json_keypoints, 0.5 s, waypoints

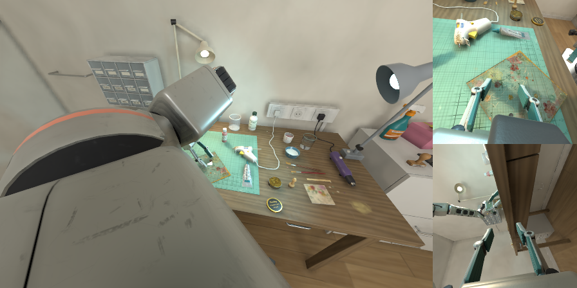R 252 231 4, 9 100 0, 0 0 -100, 60. L 376 556 27, 35 -54 -76, -84 -54 0, 71. Camera 106 69 605, 43 63 -64, 83 -56 0
{"right": {"points": [240.7, 111.2, 3.5, 251.7, 230.6, 43.9, 251.6, 230.8, -36.2]}, "left": {"points": [333.6, 621.2, 118.5, 338.1, 531.3, 27.2, 414.1, 580.6, 27.3]}}

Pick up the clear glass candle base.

{"right": {"points": [241.3, 112.0, 3.5, 252.3, 231.5, 43.7, 252.3, 231.6, -36.4]}, "left": {"points": [320.7, 597.0, 114.6, 325.0, 507.6, 22.7, 400.7, 556.9, 22.7]}}
